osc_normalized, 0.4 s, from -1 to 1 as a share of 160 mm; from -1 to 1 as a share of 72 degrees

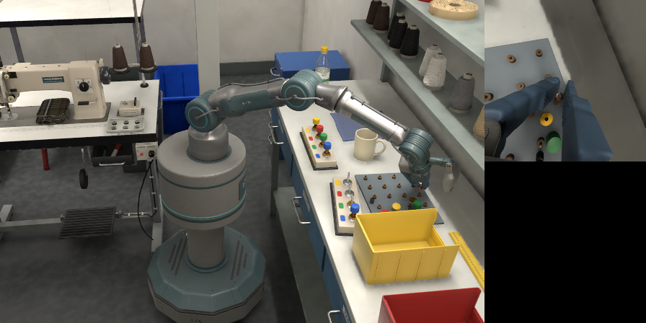R 784 -198 44, 33 43 -84, 90 -41 14, 11. Camera 357 -1580 1025, -10 82 -56, 99 12 0

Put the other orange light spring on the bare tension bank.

[-0.335, -0.195, 0.176, -0.002, 0.000, -0.060, 0.80]
